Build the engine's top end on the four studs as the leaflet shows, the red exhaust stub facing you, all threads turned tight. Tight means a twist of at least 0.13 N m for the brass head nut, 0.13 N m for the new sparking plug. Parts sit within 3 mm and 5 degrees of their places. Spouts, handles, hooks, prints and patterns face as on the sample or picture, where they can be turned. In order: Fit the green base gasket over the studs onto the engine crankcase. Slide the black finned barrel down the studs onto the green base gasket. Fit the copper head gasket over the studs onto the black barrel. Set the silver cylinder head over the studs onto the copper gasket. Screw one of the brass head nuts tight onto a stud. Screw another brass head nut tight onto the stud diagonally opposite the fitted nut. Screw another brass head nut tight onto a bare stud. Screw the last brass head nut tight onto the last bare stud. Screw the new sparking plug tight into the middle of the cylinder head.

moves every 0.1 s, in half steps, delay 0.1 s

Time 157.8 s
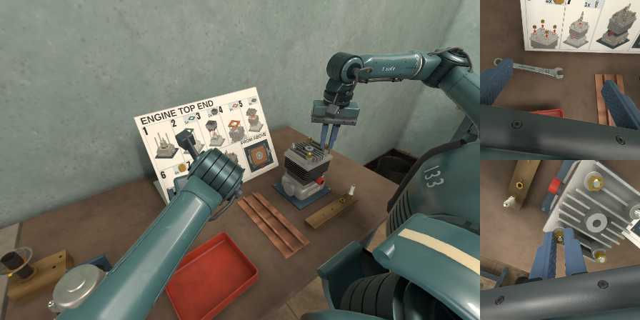C535 R561582389500600501409499542011e634533406 L475581346471570565592501540110e465550239

R500500500500612498500
R500500500500612498500
R500500500500612498500e504476493
R500500500502610500500
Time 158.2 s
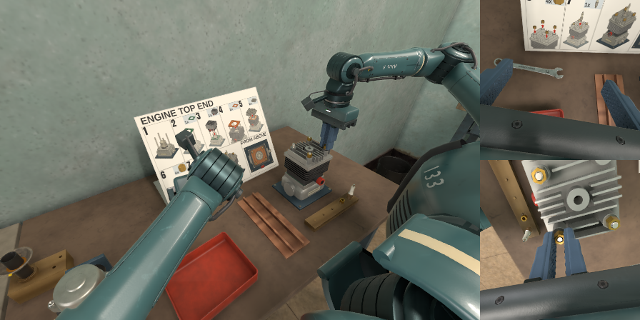C535 R561582389500600500468500595011e634529405 L475581346471570565592501540110e465549239

R500500500502610499500
R500500500500612498500
R500500500500612500500
R500500500500612500500e501478490
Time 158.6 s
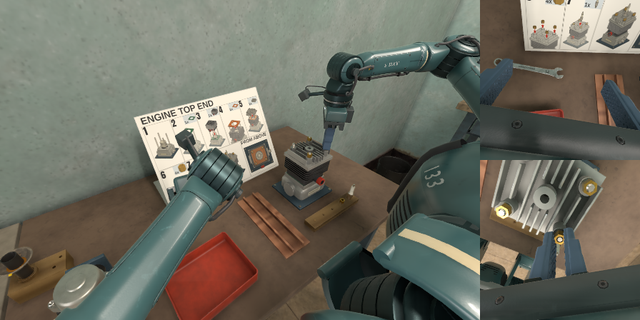C535 R561582389500600501546500589011e635526403 L475581346471570565592501540110e465549239

R500500500500612500500
R500500500500612498500
R500500500500610498500
R500500500500610498500e499474489
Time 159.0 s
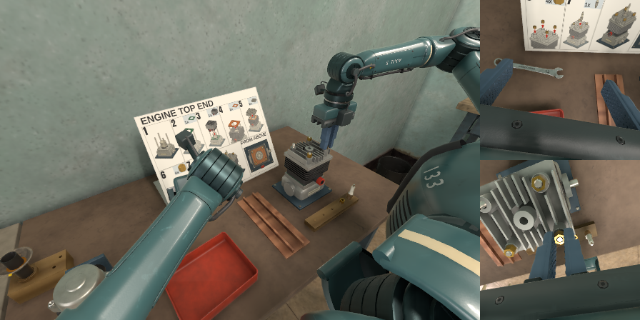C535 R561582389499600500593500537011e635522402 L475581346471570565592501540110e465550239

R500500500500612498500
R500500500500612498500
R500500500500612498500
R500500500500610498500
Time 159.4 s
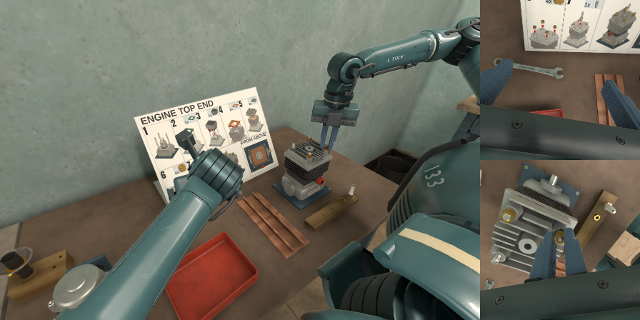C535 R561582389499600500587501450011e635516399 L475581346471570565592501540110e465549239

R500500500502604499500e496470483
R500500500500566500500
R500500500500526500500
hold
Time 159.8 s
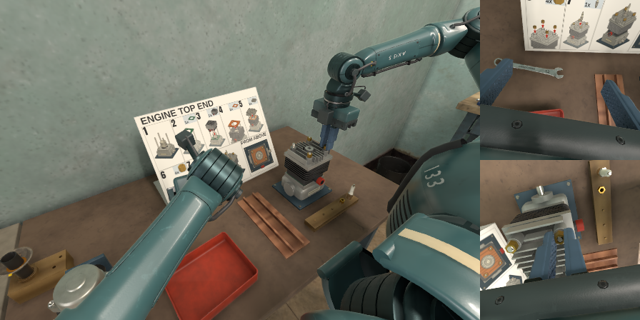C535 R561582389499600501553501415011e634513397 L475581346471570565592501540110e465549239

hold
R500500500500498500510
R500500500500488500508
R500500500500452500500
